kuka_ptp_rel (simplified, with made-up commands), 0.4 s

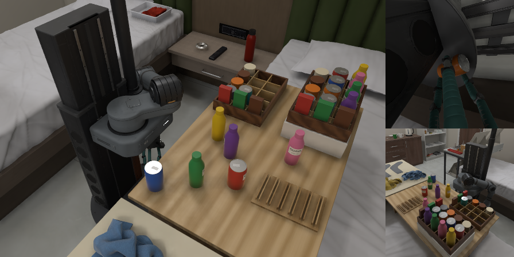R joints -52 -95 104 82 25 27 -104, -1 152 295, 25 -41 -87, -45 75 -49, 65. Torso joints 516. Base. Camera 719 -603 1562, -38 62 -69, 85 53 0

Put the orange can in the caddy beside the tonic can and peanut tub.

PTP_REL {A1 1.92, A2 -1.65, A3 -2.44, A4 2.79, A5 0.37, A6 -0.39, A7 -0.46}
GRIP(60.3)
